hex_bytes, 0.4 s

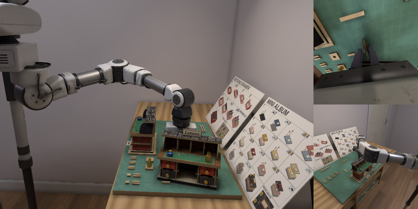R 103 455 854, 0 100 0, 100 0 -2, 21. Base. Camera 506, 1 29 96, 100 -3 0

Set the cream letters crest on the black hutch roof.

7FE800850800800800CFC800800800
